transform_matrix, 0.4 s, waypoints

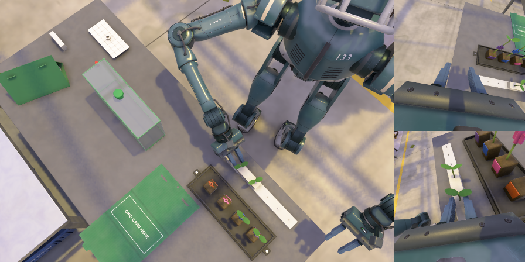R 505 -46 44, 28 71 -65, 93 -36 1, 20. L 594 329 167, 68 -20 -70, -28 -96 1, 42. Base. Camera 778 -52 1160, -25 -16 -95, -53 85 0
right matrix: 0.227 0.933 0.280 0.505 0.606 -0.360 0.709 -0.046 0.762 0.009 -0.647 0.044; gripper: 0.020
left matrix: 0.676 -0.279 0.682 0.594 -0.190 -0.960 -0.204 0.329 0.712 0.008 -0.702 0.167; gripper: 0.042
base: 0.000 0.000 0.000

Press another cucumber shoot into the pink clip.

right matrix: 0.222 0.935 0.276 0.509 0.607 -0.355 0.711 -0.038 0.763 0.010 -0.646 0.041
